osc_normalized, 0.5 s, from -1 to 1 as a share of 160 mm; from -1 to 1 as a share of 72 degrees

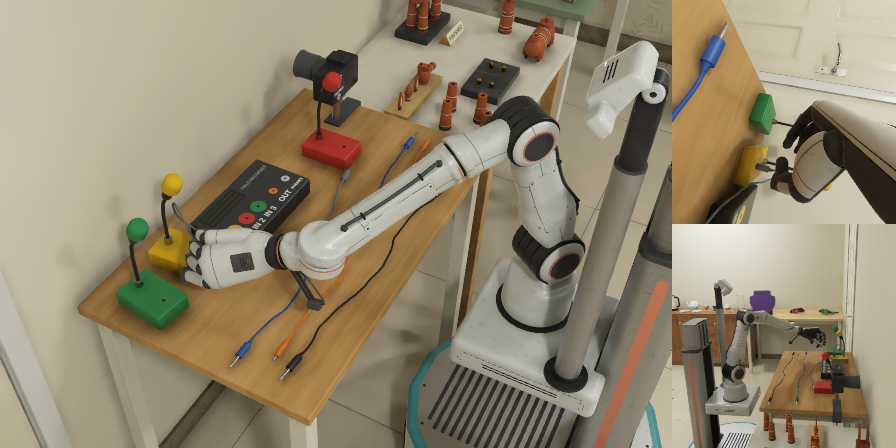R 627 404 103, 74 -45 -50, 54 84 5, 8, tips 25 46 154, 25 88 156, 9 62 105, -14 57 93, -30 56 84. Base. Camera -146 1281 1266, 35 -64 -69, -88 -48 0

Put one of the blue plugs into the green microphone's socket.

[-0.245, 0.081, -0.089, 0.281, 0.149, -0.140, 0.87, 0.000, -0.001, 0.000, 0.001, 0.007, 0.005, 0.001, -0.001, -0.001, 0.000, -0.002, 0.000, -0.001, 0.000, 0.000, 0.000, 0.000, 0.000]
